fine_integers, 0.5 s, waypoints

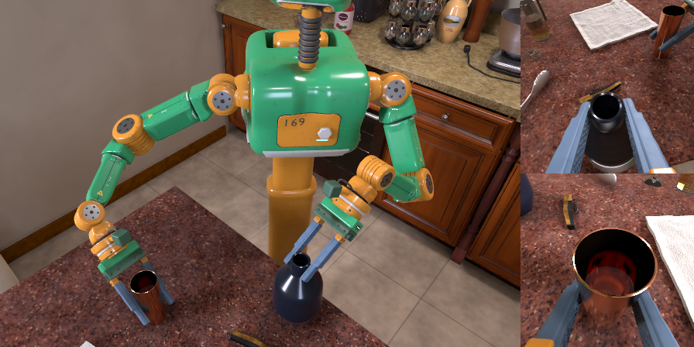R 411 -324 964, 55 57 -61, 71 -70 -1, 48. L 392 -43 1061, 46 -65 -61, -82 -58 -1, 37. Camera 846 -128 1695, -75 2 -66, 3 100 0
41105,-32442,96370,-23503,-9816,-11508,4844,39228,-4297,106143,22237,-11527,11045,3707

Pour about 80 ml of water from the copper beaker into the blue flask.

40911,-32235,96570,-23495,-9855,-11458,3841,39223,-4276,106081,22242,-11462,10982,2726
